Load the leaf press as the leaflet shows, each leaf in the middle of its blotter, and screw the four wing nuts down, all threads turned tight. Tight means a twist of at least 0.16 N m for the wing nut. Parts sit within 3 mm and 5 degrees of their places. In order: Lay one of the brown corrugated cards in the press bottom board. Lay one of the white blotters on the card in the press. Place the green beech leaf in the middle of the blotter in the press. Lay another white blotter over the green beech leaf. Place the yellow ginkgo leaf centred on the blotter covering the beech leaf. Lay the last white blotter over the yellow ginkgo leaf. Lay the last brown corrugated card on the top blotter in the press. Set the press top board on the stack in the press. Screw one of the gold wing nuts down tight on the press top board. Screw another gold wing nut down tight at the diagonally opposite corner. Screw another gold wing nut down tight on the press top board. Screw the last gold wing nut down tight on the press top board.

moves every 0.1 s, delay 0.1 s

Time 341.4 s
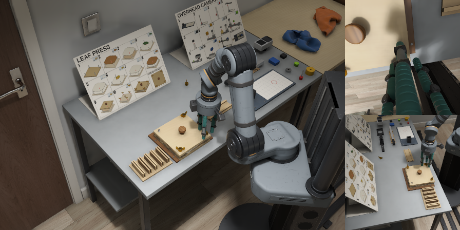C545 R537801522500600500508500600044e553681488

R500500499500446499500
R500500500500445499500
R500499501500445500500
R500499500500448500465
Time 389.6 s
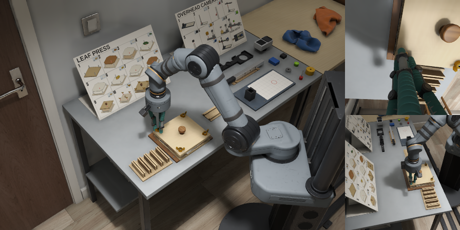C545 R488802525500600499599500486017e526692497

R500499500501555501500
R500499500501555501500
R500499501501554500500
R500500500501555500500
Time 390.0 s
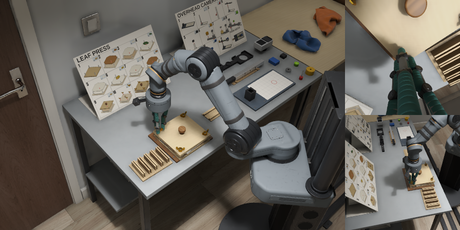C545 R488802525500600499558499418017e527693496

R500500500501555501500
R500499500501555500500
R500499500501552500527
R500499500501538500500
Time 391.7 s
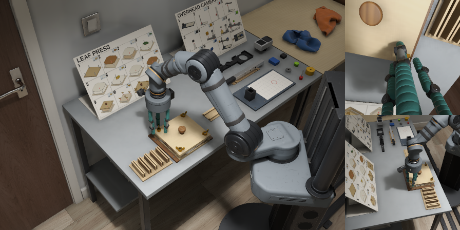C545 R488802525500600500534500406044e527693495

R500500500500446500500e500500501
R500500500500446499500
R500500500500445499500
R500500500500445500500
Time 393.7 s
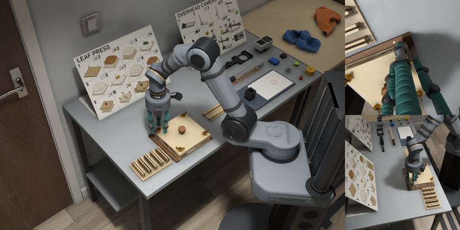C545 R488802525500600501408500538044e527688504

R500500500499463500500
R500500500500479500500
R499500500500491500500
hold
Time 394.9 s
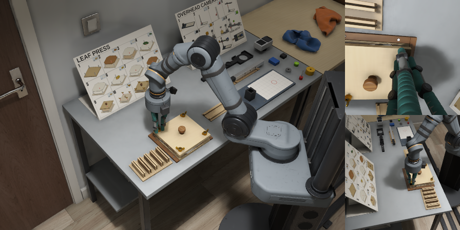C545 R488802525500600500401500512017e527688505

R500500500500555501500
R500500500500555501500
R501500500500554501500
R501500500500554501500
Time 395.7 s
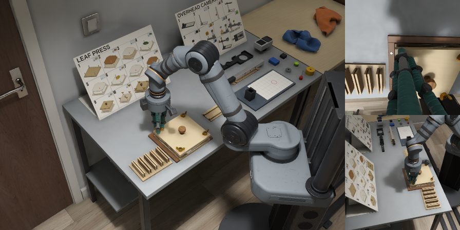C545 R488802525501600500517500598017e526690501

R500500500501554501500
R500500500501555501500
R500500500501555501500
R500500500501554501500
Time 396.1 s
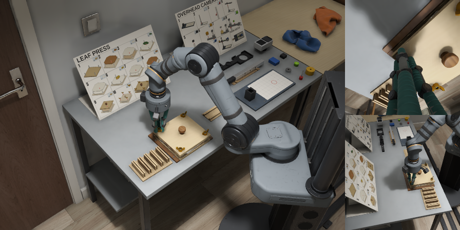C545 R488802525501600499583500555017e526691499

R500500499501554501500
R500500499501554500500
R500500500501554500500
R500500500501554500500
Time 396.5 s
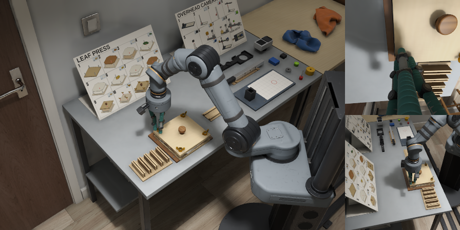C545 R488802525500600499598500478017e526692497

R500500500501555500500
R499500500501555500500
R499500500500555500500
R500500500500555500500
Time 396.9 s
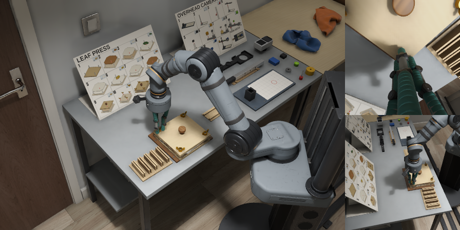C545 R488802525500600500551500414017e527693496

R500500500501554500500
R500500500500552500527
R500500500500538500500
R500500501500521500500
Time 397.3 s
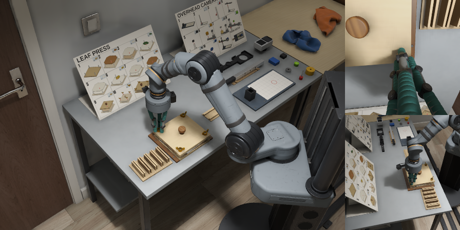C545 R488802525500600500475500403019e527695494

R499500501500509500500
hold
hold
hold
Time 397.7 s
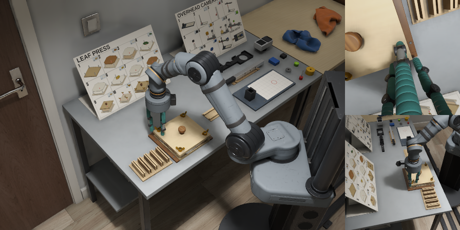C545 R488802525500600500456500410044e527695494

R500500500500477500500
R500500500500455500500
R500500500500446500500
R501501500500445499500
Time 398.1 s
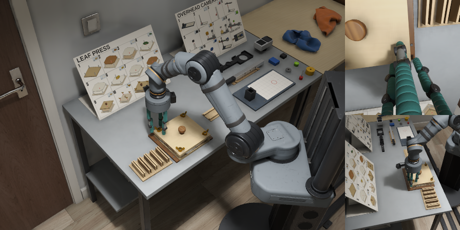C545 R488802525500600500487500401044e526694495

R500500500500445500500
R500500500500445500500e501499500
R500500500500445500500
R500500499500445499500
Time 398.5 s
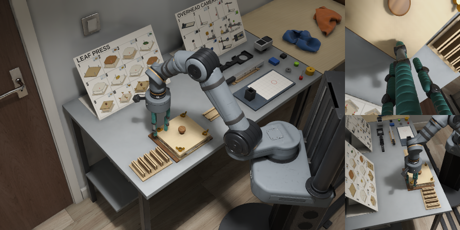C545 R488802525500600500563500422045e526693495

R500500501500445499500
R500501501500446500500
R500500500500446500500
R500500499500445499500
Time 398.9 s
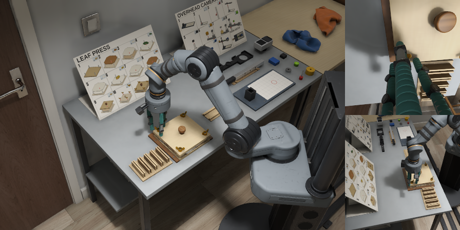C545 R488802525500600501600500492044e526692497

R500500500500445499500
R500500500499445499500
R500500500499445499500
R500500500500445500500
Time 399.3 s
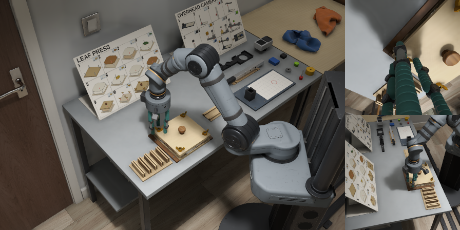C545 R488802525500600501574499567044e526691498

R500500500500446500500
R501500500500446499500
R500500501500445499500
R500500501499445499500
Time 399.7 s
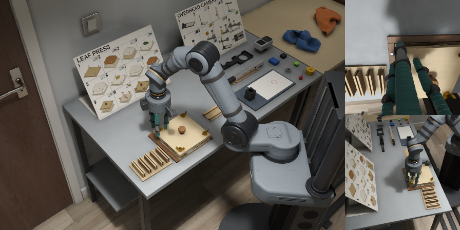C545 R488802525500600501502499600044e526690500

R500500500499446500500
R500500500500445500500
R500500500500445500500
R500500500500446499500
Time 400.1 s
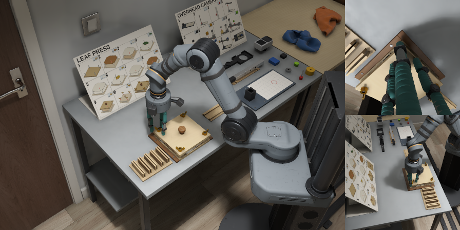C545 R488802525500600501421500562044e527688504

R500500500500446499500
R500500500500448500464
R500500500500462500500
R500500500500479500500
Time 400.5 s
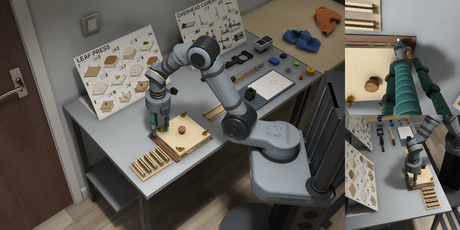C545 R488802525500600500400500497044e528688505

R500500500500491500500
hold
hold
R499500500
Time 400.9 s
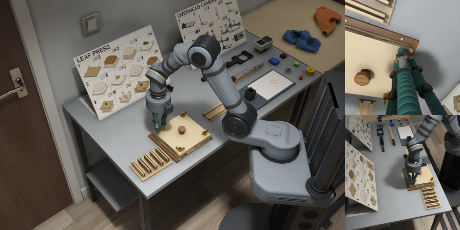C545 R488802525500600501403500477019e528688506

R499500500500504500500
R499500500500522500500
R500500500500542500500e498502492
R500500500500552500500
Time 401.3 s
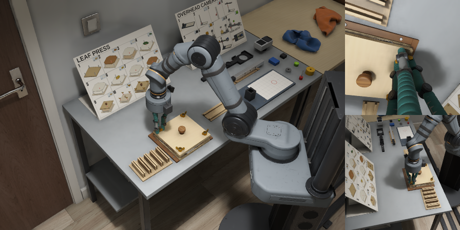C545 R488802525500600500400500491017e528688506

R500500500501554500500
R500500500500554500500
R500500500500554500500
R500500500501553500500
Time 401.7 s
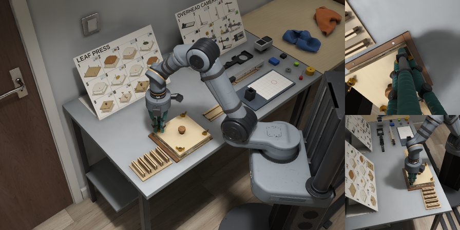C545 R488802525500600500423500564017e527689503

R500500499500554500500
R501500499500554501500
R501500499500554500500
R501500499500554500500
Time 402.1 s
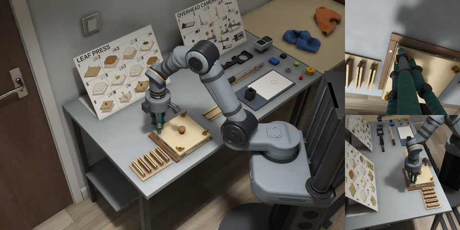C545 R488802525500600500502500600017e526690500

R500500500500553500500
R500500500500553501500
R500500500500554501500
R500500500500554501500
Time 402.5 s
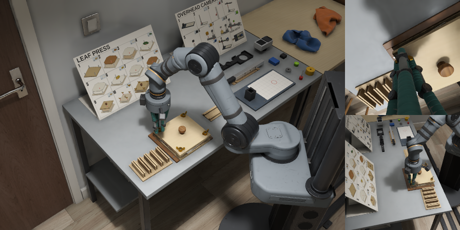C545 R488802525500600500573500568017e526691499

R500500500500554501500
R500500500500554501500
R500500500500554501500
R500500499500554501500
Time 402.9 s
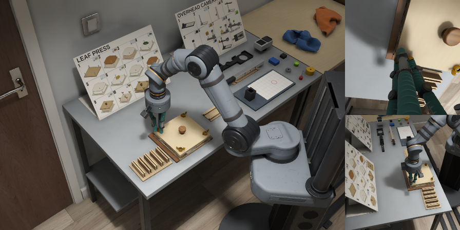C545 R488802525501600500600499505017e526692498

R500500499501554501500
R500500500501553501500
R500500500501554501500
R500500500501554501500
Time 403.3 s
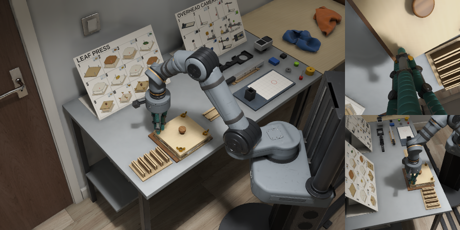C545 R488802525501600500566499425017e526694496

R500500500501553501500
R499500501501553501500
R499500501501551501500
R499500501501539501500
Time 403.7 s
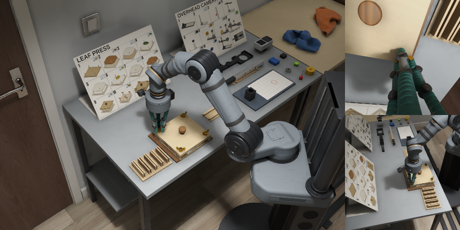C545 R488802525500600500503500400017e526695495

R500500500501524500500
R500500500501512500500
hold
hold
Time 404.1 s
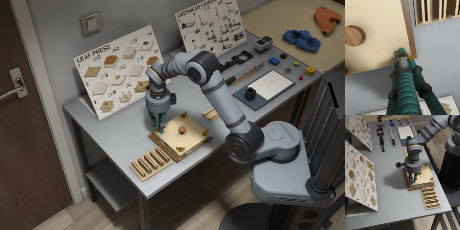C545 R488802525500600500465500406017e527695495

hold
R499500499501502500514
hold
hold
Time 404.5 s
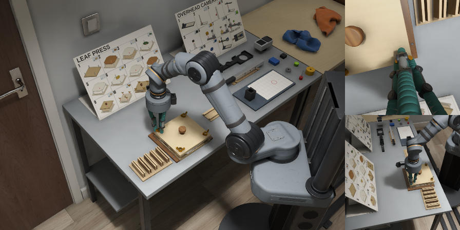C545 R488802525501600500464500407021e527695494

hold
R500500501
hold
R500495500
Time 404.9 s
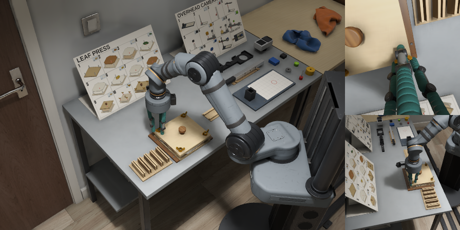C545 R488802525500600501463501407031e526695494

R500486500
R499475500500500501539
R498466500
R497460500
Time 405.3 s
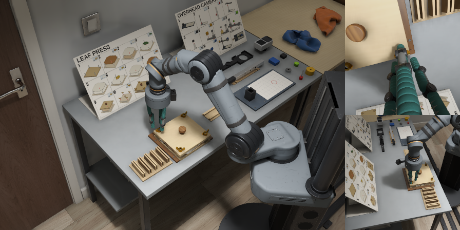C545 R487793525499600501463500407039e530691492

R494457501
R494459500
R495465500
R496473500
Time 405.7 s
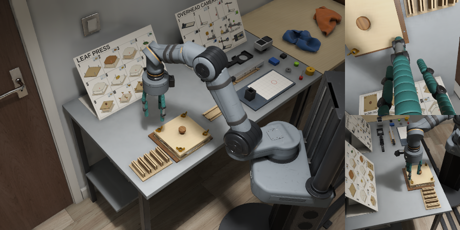C545 R485777525499600501463500407069e532688491

R497482500
R498490500
R499496500
hold
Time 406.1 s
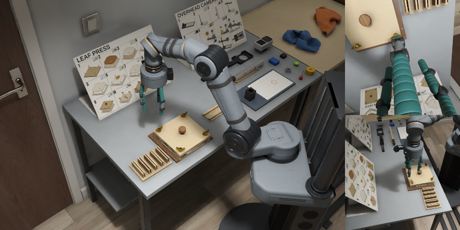C545 R484770525499600501463500407070e533687491

hold
hold
hold
hold
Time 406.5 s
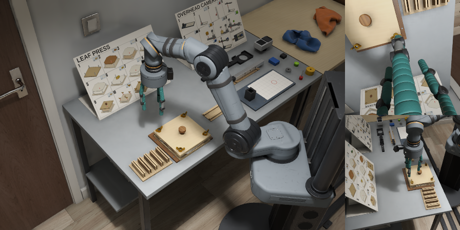C545 R484770525500600500463500407070e532687491

hold
hold
hold
hold
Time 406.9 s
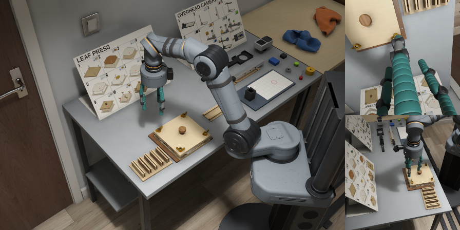C545 R484770525500600500463500407070e532687491

done
